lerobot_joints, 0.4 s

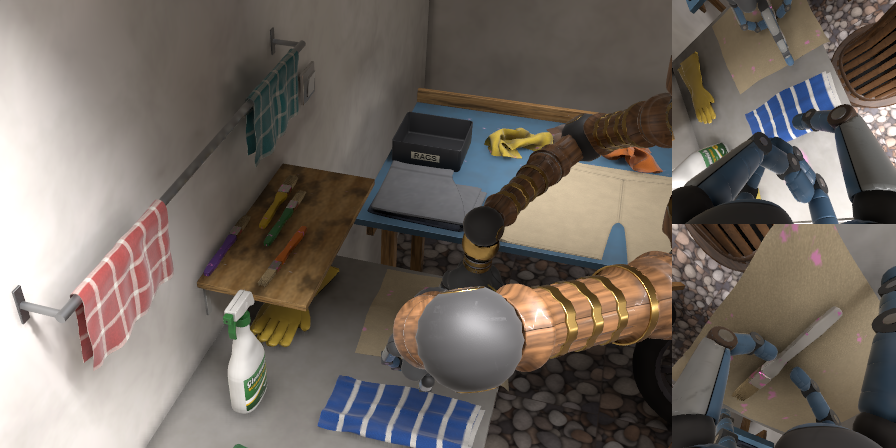R joints 64 58 -118 127 46 -90 71, 456 -175 921, 5 0 -100, 100 0 5, 32, tips 0 -26 163, 146 0 158, 0 26 163, -145 0 159. L joints 56 109 -125 138 67 -25 106, 487 141 1099, 14 -45 -88, -95 -30 0, 38, tips 0 30 175, -27 0 110, 0 -27 179, 12 0 140. Torso joints 505. Base. Camera 279 1205 2206, 27 -76 -59, -95 -32 -1
{"right_j1.pos": 64.1, "right_j2.pos": 57.7, "right_j3.pos": -117.5, "right_j4.pos": 127.2, "right_j5.pos": 45.7, "right_j6.pos": -89.8, "right_j7.pos": 71.2, "right_grip.pos": 17, "right_thumb_x.pos": 0.0, "right_thumb_y.pos": -26.0, "right_thumb_z.pos": 163.0, "right_index_x.pos": 145.8, "right_index_y.pos": 0.1, "right_index_z.pos": 157.5, "right_middle_x.pos": 0.2, "right_middle_y.pos": 25.9, "right_middle_z.pos": 162.7, "right_ring_x.pos": -144.5, "right_ring_y.pos": 0.1, "right_ring_z.pos": 159.0, "left_j1.pos": 55.9, "left_j2.pos": 109.5, "left_j3.pos": -125.2, "left_j4.pos": 138.1, "left_j5.pos": 67.2, "left_j6.pos": -24.5, "left_j7.pos": 105.8, "left_grip.pos": 19, "left_thumb_x.pos": 0.0, "left_thumb_y.pos": 29.8, "left_thumb_z.pos": 174.9, "left_index_x.pos": -26.9, "left_index_y.pos": -0.1, "left_index_z.pos": 110.0, "left_middle_x.pos": -0.1, "left_middle_y.pos": -27.5, "left_middle_z.pos": 179.1, "left_ring_x.pos": 12.3, "left_ring_y.pos": 0.2, "left_ring_z.pos": 139.5, "t1.pos": 504.8, "forward.pos": 0.0, "left.pos": 0.0, "turn_left.pos": 0.0}

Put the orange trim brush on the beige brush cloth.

{"right_j1.pos": 64.0, "right_j2.pos": 58.0, "right_j3.pos": -116.8, "right_j4.pos": 127.7, "right_j5.pos": 46.3, "right_j6.pos": -90.3, "right_j7.pos": 71.3, "right_grip.pos": 16, "right_thumb_x.pos": 0.0, "right_thumb_y.pos": -25.4, "right_thumb_z.pos": 162.8, "right_index_x.pos": 145.2, "right_index_y.pos": 0.1, "right_index_z.pos": 157.8, "right_middle_x.pos": 0.2, "right_middle_y.pos": 26.5, "right_middle_z.pos": 162.7, "right_ring_x.pos": -146.9, "right_ring_y.pos": 0.1, "right_ring_z.pos": 156.5, "left_j1.pos": 55.9, "left_j2.pos": 109.5, "left_j3.pos": -125.2, "left_j4.pos": 138.0, "left_j5.pos": 67.2, "left_j6.pos": -24.5, "left_j7.pos": 105.8, "left_grip.pos": 19, "left_thumb_x.pos": 0.0, "left_thumb_y.pos": 30.2, "left_thumb_z.pos": 175.1, "left_index_x.pos": -26.2, "left_index_y.pos": -0.2, "left_index_z.pos": 114.3, "left_middle_x.pos": -0.1, "left_middle_y.pos": -27.8, "left_middle_z.pos": 179.2, "left_ring_x.pos": 17.8, "left_ring_y.pos": 0.2, "left_ring_z.pos": 128.9, "t1.pos": 504.8, "forward.pos": 0.1, "left.pos": 0.2, "turn_left.pos": 0.0}
